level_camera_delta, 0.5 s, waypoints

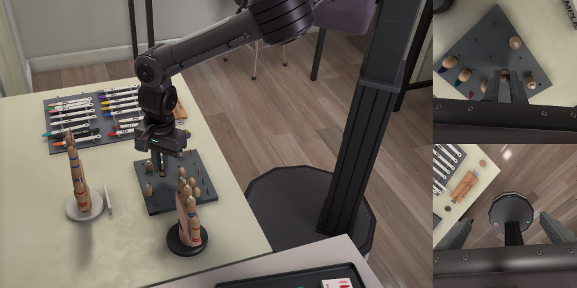R -33 483 1325, 0 100 0, 37 0 93, 110. L -104 790 812, 0 100 0, -91 1 41, 15. Base. Camera 1626, 2 66 75, 100 -3 0

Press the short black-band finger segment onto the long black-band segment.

R500500500 L513447468500565500485 B500500500
